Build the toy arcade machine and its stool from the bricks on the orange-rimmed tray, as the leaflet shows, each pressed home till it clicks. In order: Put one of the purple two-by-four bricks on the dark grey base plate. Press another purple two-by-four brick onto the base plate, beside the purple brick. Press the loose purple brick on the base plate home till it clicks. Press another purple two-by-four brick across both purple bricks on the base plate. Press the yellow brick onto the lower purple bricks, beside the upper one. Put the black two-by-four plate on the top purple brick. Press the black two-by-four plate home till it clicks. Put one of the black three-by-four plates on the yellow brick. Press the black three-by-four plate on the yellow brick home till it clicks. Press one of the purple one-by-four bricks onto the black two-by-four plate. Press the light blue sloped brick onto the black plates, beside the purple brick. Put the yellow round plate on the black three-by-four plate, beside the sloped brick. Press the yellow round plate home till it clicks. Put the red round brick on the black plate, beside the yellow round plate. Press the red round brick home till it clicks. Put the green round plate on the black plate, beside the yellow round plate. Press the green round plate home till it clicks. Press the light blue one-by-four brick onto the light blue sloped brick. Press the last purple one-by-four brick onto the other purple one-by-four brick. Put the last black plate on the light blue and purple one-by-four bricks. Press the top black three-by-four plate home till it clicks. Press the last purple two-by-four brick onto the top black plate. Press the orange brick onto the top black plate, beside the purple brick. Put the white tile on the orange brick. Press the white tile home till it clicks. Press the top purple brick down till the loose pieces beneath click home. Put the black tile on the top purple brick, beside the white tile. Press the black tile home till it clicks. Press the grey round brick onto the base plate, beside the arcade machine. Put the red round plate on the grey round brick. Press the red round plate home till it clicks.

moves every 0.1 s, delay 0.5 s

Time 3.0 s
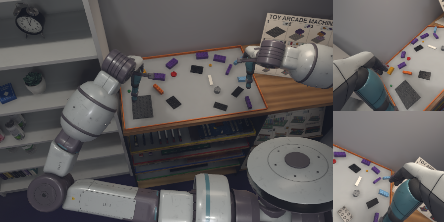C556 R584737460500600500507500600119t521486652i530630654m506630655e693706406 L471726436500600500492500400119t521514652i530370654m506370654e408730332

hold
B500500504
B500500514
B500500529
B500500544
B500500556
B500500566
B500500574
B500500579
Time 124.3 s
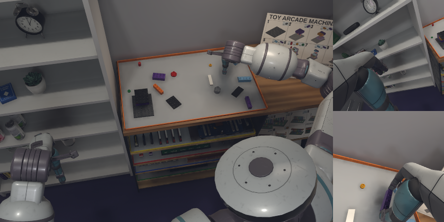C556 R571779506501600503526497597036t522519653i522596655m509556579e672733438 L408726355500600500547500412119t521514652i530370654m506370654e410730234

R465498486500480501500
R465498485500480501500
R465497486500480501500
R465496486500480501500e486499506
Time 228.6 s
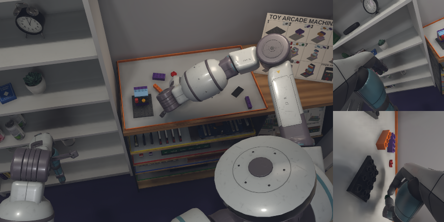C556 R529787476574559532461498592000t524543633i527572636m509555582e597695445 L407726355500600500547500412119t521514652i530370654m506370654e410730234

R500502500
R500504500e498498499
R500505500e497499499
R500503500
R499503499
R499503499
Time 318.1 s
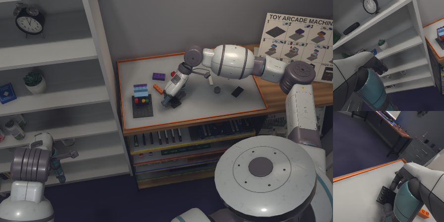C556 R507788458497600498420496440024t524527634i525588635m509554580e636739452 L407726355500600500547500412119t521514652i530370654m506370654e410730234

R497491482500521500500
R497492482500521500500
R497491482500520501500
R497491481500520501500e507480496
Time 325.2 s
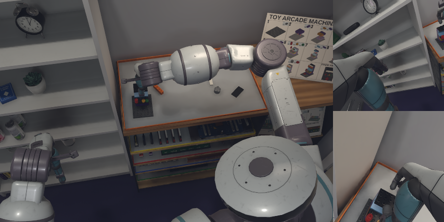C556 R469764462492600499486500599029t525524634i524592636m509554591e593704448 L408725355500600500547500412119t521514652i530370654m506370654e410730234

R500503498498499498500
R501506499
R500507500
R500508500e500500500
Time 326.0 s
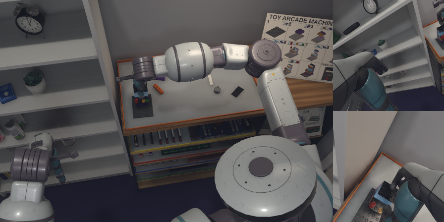C556 R470766457502599488486512598029t525524634i524592636m509554593e589705447 L407726355500600500547500412119t521514652i530370654m506370654e410730234

R500516499
R500518499
R500519499
Ri499502504
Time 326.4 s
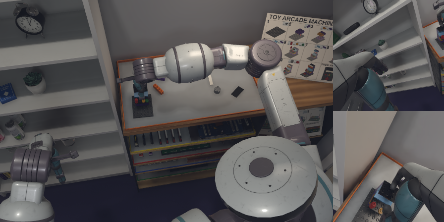C556 R470767457501599489486511598029t525524634i525592634m509554593e589705447 L408725355500600500547500412119t521514652i530370654m506370654e410730234

R500517498i499502505
R499511498i499502506
R499505498i499503507
R499500499
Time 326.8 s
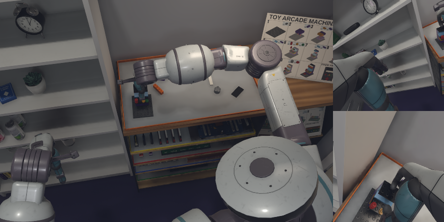C556 R470768458500600491486509599028t524524634i525591632m509554593e589706448 L408725355500600500547500412119t521514652i530370654m506370654e410730234

R500497499e498495498
R500497499e500497499
Re498498499
Ri500501500
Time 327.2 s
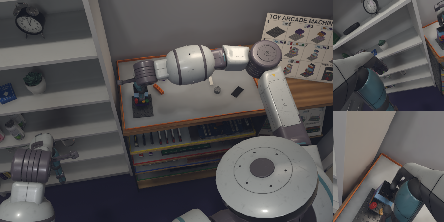C556 R470767458500600491486509599028t524524634i525591634m509554593e589706448 L408725355500600500547500412119t521514652i530370654m506370654e410730234

Ri500500499
Ri500500498
R500496501t499498502i499501500
R500487501i500501500
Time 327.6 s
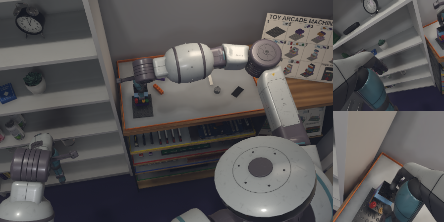C556 R470766457502599489486511598029t524524634i524593638m509554593e589705447 L407726355500600500547500412119t521514652i530370654m506370654e410730233

R503482501500497500500
R507484503501492500500i500500499
R513492506502486500500
R516499508502482501500
R517505508501480501500e534506507
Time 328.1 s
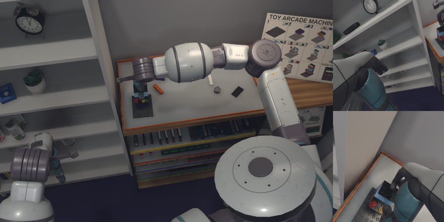C556 R470765457502599488486512598030t524523635i524594637m509554593e589704447 L407726355500600500547500412119t521514652i530370654m506370654e410730234

R517507508501480501500
R516507509502480501500
R516508510502480502500
R514508514501480502500
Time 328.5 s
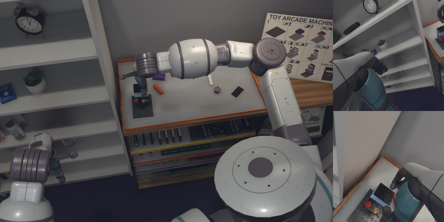C556 R473760459503600491472510596031t524522636i524594637m509554593e597704448 L407726355500600500547500412119t521514652i530370654m506370654e410730234

R513508517501481502500
R511508520501481502500e526515503
R510508523501480502500e523513502
R508507526501480502500e518515503
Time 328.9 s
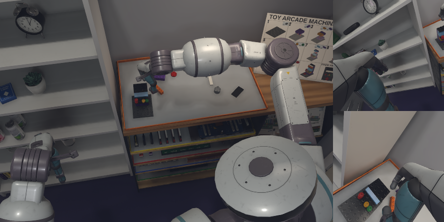C556 R480762462505600495447507584031t524522636i524594637m509554593e610708450 L407726355500600500547500412119t521514652i530370654m506370654e410730234

R507507529501480502500
R505508532500481502500
R504509535500481502500
R503508535500481502500
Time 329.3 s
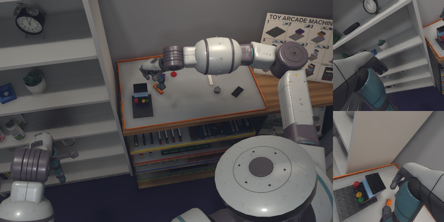C556 R485766469503600498426504567031t524522636i524594637m509554593e620714451 L408726355500600500547500412119t521514652i530370654m506370654e410730234

R503507533501481502500
R502506529501483502500
R501505524500486502500
R501504519500490501500e492508501
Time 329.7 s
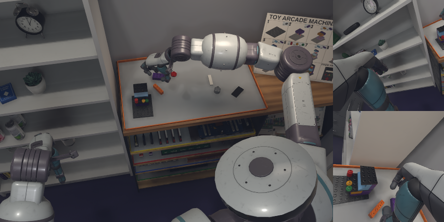C556 R488768481502600500410502544031t524522636i524594637m509554593e624721452 L408726355500600500547500412119t521514652i530370654m506370654e410730234

R501503513500493501500e496504500
R501501507501496501500
R501501503
hold
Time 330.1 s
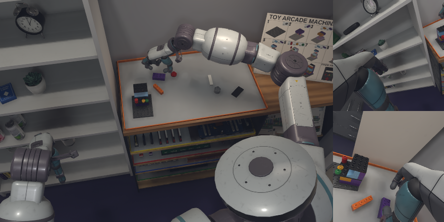C556 R489771494499600501402499520031t524522636i524594637m509554593e621729454 L408726355500600500547500412119t521514652i530370654m506370654e410730234

hold
hold
Rt501500501i500501503
Rt501494509i498508511
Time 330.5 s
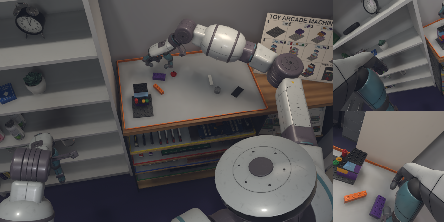C556 R489772498497600501401497511031t524522636i524594637m509554593e620730454 L407726355500600500547500412119t521514652i530370654m506370654e410730234

Rt500482516i497521516
Rt500471515i498529512
Rt498472507i500524505
Rt499483501
Rt498493499i501504499
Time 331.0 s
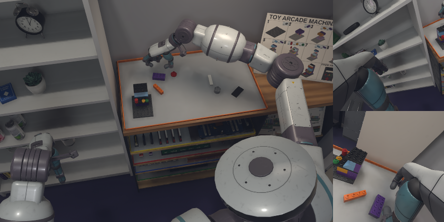C556 R489772499497600501401497511034t524521638i523597641m509554593e620730454 L407726355500600500547500412119t521514652i530370654m506370654e410730234

Rt498496500
Rt499498500
hold
R500501500t500509501i499497500
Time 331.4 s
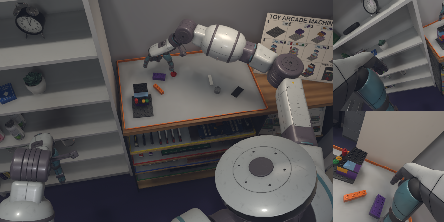C556 R489772499497600501401497511081t523490652i521628653m509554593e620730454 L407726355500600500547500412119t521514652i530370654m506370654e410730234

R500504499t500513501i499494500
R499508499t500514501i500492500
R499512498t500512500i500495498
R500514498499499500500t500511500i500497498
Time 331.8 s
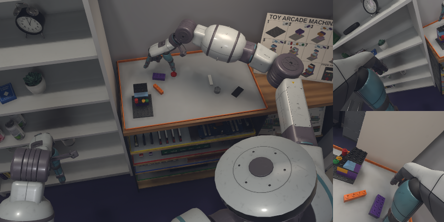C556 R489772499497600501401497511082t521486652i522624655m509554593e620730454 L407726355500600500547500412119t521514652i530370654m506370654e410730234

R500514498t500511500i500496499
R500513499t500506500i500493500
R500512499t500505500i500495500
R500512500i500496500
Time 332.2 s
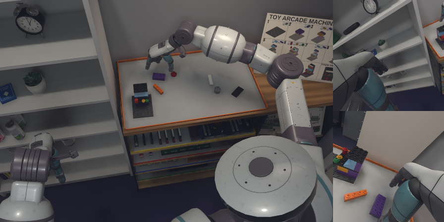C556 R489775498497600501401497511061t522502653i522613656m509554593e620732454 L407726355500600500547500412119t521514652i530370654m506370654e410730234

R500511500i500496500
R500510500t500505500i500493500m500500499
R500508500t499500500i499500500m499500500e501500500
R500507500i500499500
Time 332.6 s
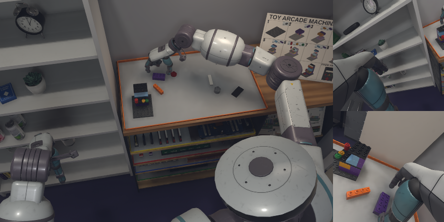C556 R489780498497600500401497510048t522512653i522607655m509554593e621735454 L407726355500600500547500412119t521514652i530370654m506370654e410730234

R500505500t500498500m500500501
R500504500
R500503501
hold
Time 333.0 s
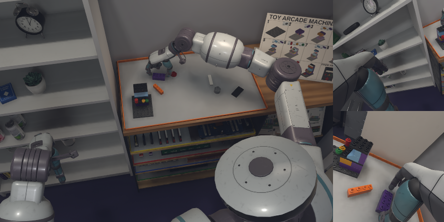C556 R489784497497600500401497510042t521515653i521602655m509554592e621737454 L407726355500600500547500412119t521514652i530370654m506370654e410730234

R500501500
Rt500501500
Rt500505500i500496500
Rt500508500i500492500
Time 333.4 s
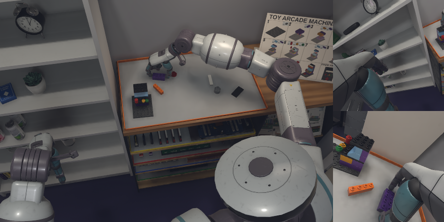C556 R489786498497600500401497510044t521513653i522602655m509554593e621737454 L407726355500600500547500412119t521514652i530370654m506370654e410730234

Rt500511500i500490500
Rt500503500i500497500
Rt501514498i502486498m500500497
Rt502527495i504474495m500499496
Rt502533493i504468493
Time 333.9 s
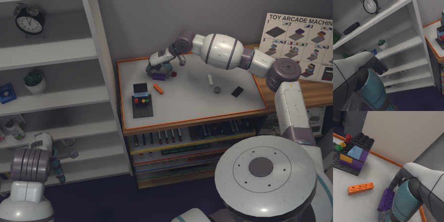C556 R489786498497600500401497510039t522517653i522599655m509554593e621737454 L407726355500600500547500412119t521514652i530370654m506370654e410730234

Ri504469493m500500496
Rt503534492i505466492m500500496
Ri505467492m500500496
Rm500500496
hold
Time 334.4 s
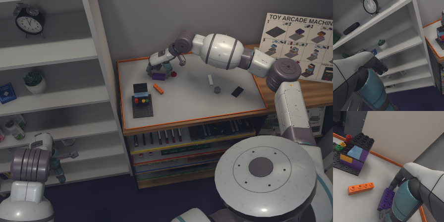C556 R489786498497600500401497510036t522519653i522597655m509554590e621737454 L407726355500600500547500412119t521514652i530370654m506370654e410730234

Rm500500496
R500497500
R500489500m500500497
R499480498
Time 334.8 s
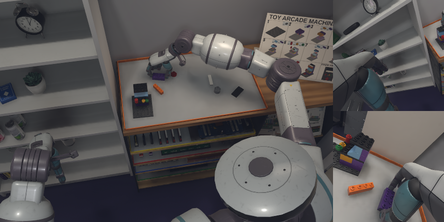C556 R489786498497600500401497510035t521520653i522597655m509554585e621737454 L407726355500600500547500412119t521514652i530370654m506370654e410730234

R495470492500499500500m500501498
R490466483500497500500e492481500
R483464472500494500500
R478466464500493500500
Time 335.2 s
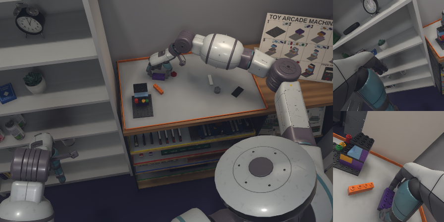C556 R489786498497600500401497510035t522520653i521597655m509554581e621737454 L407726355500600500547500412119t521514652i530370654m506370654e410730234

R476471460500492499500
R476473461500492500500e481486499
R477477462500492500500e482486498
R479481465500493500500
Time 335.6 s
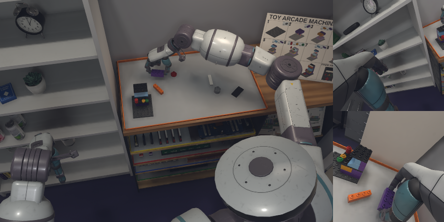C556 R486774493497600500400497508035t522520653i521597655m509555579e619730454 L408726355500600500547500412119t521514652i530370654m506370654e410730234

R482485470499494500500
R487493477499495500500
R491499485499496500500
R495503491
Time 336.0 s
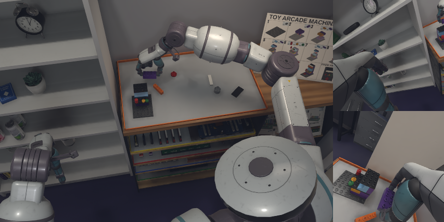C556 R477762478497600500400497497035t522520653i521597655m509555579e612725453 L407726355500600500547500412119t521514652i530370654m506370654e410730234

hold
R499500499
hold
hold
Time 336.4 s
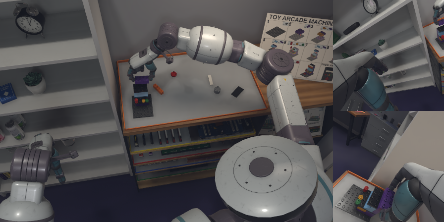C556 R470757467498600500401498489035t522520653i521597655m509555579e606723453 L407726355500600500547500412119t521514652i530370654m506370654e410730234

R499505500
R499508500500499500500
R500509500
R500506501e502498500
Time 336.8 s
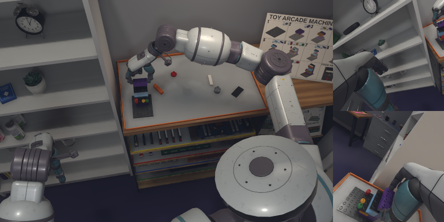C556 R469758465498600500401498488035t522520653i521597655m509555579e605724453 L408726355500600500547500412119t521514652i530370654m506370654e410730234

R500504500e501498500
R500502500
R500502500
R500503500
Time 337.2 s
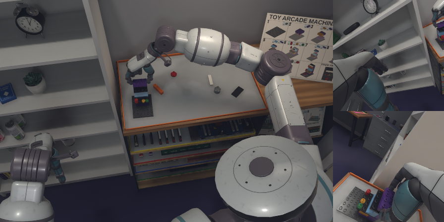C556 R469760465498600499401498487035t522520653i521597655m509555579e605725453 L407726355500600500547500412119t521514652i530370654m506370654e410730234

R500502501
hold
hold
R499502500
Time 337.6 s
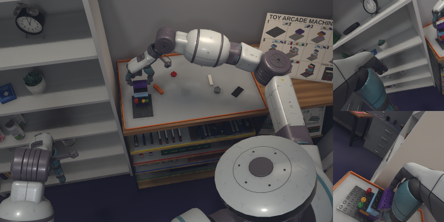C556 R469761465498600500401498487035t522520653i521597655m509555579e606725453 L407726355500600500547500412119t521514652i530370654m506370654e410730234

R499502499
hold
R500502499
R501502499
R501502500
R501502501
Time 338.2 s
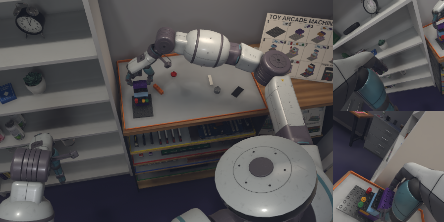C556 R469762465498600499401498487036t521520653i522597654m509555579e605725453 L408726355500600500547500412119t521514652i530370654m506370654e410730234

hold
R500502501
hold
R500503500
R500506500
R500509500
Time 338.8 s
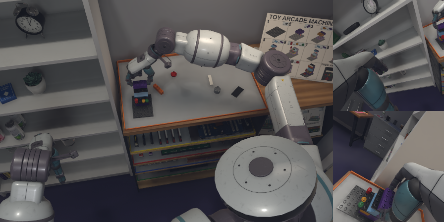C556 R469762465498600500401497487035t521520653i521597654m509555579e606725453 L407726355500600500547500412119t521514652i530370654m506370654e410730234

R500512500
R500515500
R500518501
R500519501
hold
R499517501
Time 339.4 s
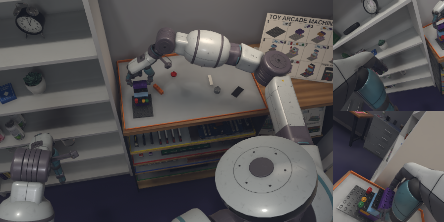C556 R469762465497600500401497487035t521520653i521597654m509555579e606726453 L408725355500600500547500412119t521514652i530370654m506370654e410730234

R499509501
R499502501e499498500
R499501501e500496500
R500501500500500500500
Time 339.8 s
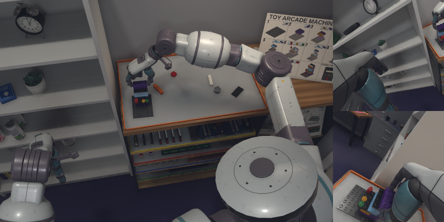C556 R469763465497600500401497487035t520521652i521597654m509555579e606727453 L408725354500600500547500412119t521514652i530370654m506370654e410730234

hold
hold
hold
Rt501517498i502483498
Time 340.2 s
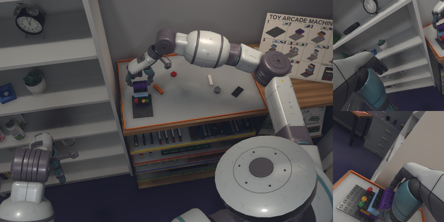C556 R469763465498600500401498487035t521520653i521597654m509555579e606726453 L407726355500600500547500412119t521514652i530370654m506370654e410730234

Rt499500500i500499500
Rt500499500i500501500
hold
Rt501500500i500501500
hold
Rt500495500i500504500m500500501
Rt500493500i500506500m500499507
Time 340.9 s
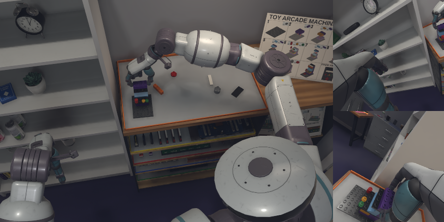C556 R469763465498600500401497487039t521518653i521599654m509555579e606725453 L407726355500600500547500412119t521514652i530370654m506370654e410730234

Rm500498509
Rt500498500i500501500m500499509
R500495500i500498500m500501507
R500487500t500501500m500501505
R502483502500503500500
R505487504500508500500
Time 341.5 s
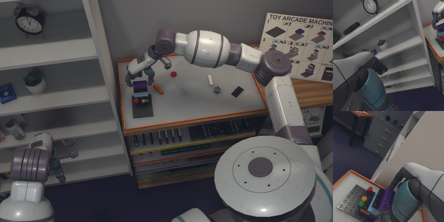C556 R469763465498600500401498487046t521513653i521604654m509554583e606726453 L407726355500600500547500412119t521514652i530370654m506370654e410730234

R510495506500513500500t500502500i500499500
R513502508500517500500
R514508509500519500500e522490499
R514511509501520500500e520490499
